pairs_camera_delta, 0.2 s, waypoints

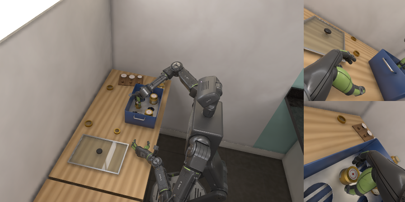R -110 11 1841, -8 73 68, -30 -67 68, 63, tips 15 8 124, 23 86 125, 6 86 126, -10 41 62, -22 39 58. L -71 282 1574, -2 -43 90, 100 7 5, 76, tips 15 -1 124, 24 -92 125, 7 -92 125, -10 -40 66, -22 -39 59. Base. Camera 1348, 9 -73 -68

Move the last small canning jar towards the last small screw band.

R: position x=+4 y=-30 z=-27 rotation rx=+0.0 ry=+0.1 rz=-0.2 grip=+1 thumb thumb_x=+0 thumb_y=+0 thumb_z=+0 index index_x=+0 index_y=+0 index_z=+0 middle middle_x=+0 middle_y=-1 middle_z=+0 ring ring_x=+0 ring_y=+0 ring_z=+3 little little_x=+0 little_y=+0 little_z=+1 | L: position x=+0 y=-1 z=+1 rotation rx=-0.3 ry=-0.4 rz=-0.5 grip=-1 thumb thumb_x=+0 thumb_y=+0 thumb_z=+0 index index_x=+0 index_y=+1 index_z=+0 middle middle_x=+0 middle_y=+0 middle_z=+0 ring ring_x=+0 ring_y=+0 ring_z=+0 little little_x=+0 little_y=+0 little_z=+0 | base forward=+0 left=+0 turn_left=+0.0
